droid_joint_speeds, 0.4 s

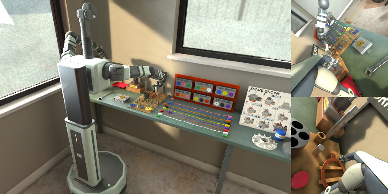R joints 82 28 53 40 14 -33 -93, 651 -252 803, 0 0 -100, 69 72 0, 81, tips 13 -10 103, 20 88 105, 5 89 105, -9 34 55. L joints 132 36 24 90 7 -49 -100, 518 206 1014, 0 0 -100, -7 100 0, 81, tips 13 10 103, 18 -89 104, 3 -89 105, -11 -90 102. Torso joints 756. Base. Camera -927 -934 1638, 79 40 -46, 46 -89 2

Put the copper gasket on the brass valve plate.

[0.00, 0.00, 0.00, 0.00, 0.00, 0.00, 0.00, 0.15, -0.002, 0.028, 0.002, 0.000, -0.022, 0.001, 0.000, -0.018, 0.000, 0.000, 0.000, 0.000, 0.00, 0.00, 0.00, 0.00, 0.00, 0.00, 0.00, 0.00, 0.000, 0.000, 0.000, 0.000, 0.000, 0.000, 0.000, 0.000, 0.000, 0.000, 0.000, 0.000, 0.000, 0.000, 0.000, 0.000]
